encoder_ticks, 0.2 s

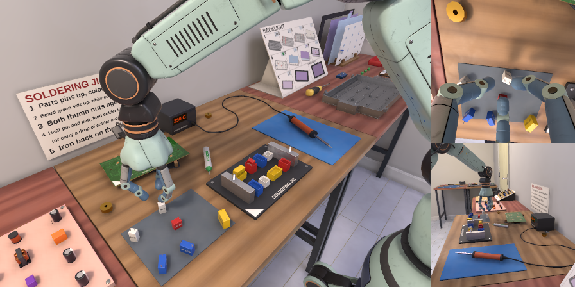R joints -33 24 88 -7 58 154, 437 284 889, 0 0 -100, -47 -88 0, 27, tips 0 -21 147, 19 11 146, -19 11 146. Torso joints 153. Base. Camera 81 491 1269, 55 -62 -56, -76 -65 -2
1673,2321,3052,1964,2712,3805,27,0,-21,147,19,11,146,-19,11,146,153,0,0,2048

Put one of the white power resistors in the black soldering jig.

1674,2331,3062,1963,2691,3806,22,0,-19,146,16,9,145,-16,9,145,153,0,0,2048
